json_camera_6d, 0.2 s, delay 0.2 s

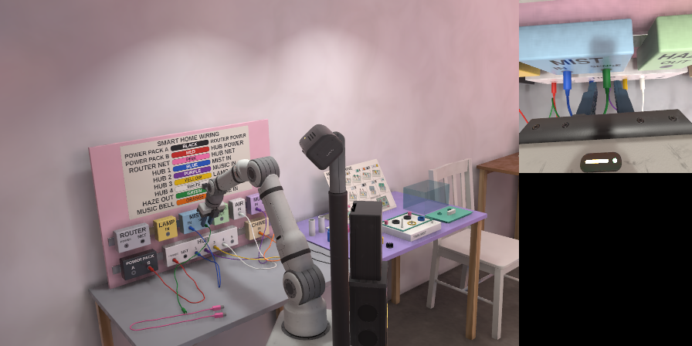R -234 219 2162, -28 73 63, 79 -20 58, 26. Base. Camera 1691, -6 -97 -25
{"arm": {"position": [-0.234, 0.219, 2.162], "rotation": [-0.544, -0.656, 0.524, 0.793, -0.197, 0.577], "gripper": 0.026}, "base": [0.000, 0.000, 0.000]}

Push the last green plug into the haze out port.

{"arm": {"position": [-0.229, 0.208, 2.090], "rotation": [-0.760, -0.576, 0.302, 0.510, -0.239, 0.826], "gripper": 0.025}, "base": [0.000, 0.000, 0.000]}
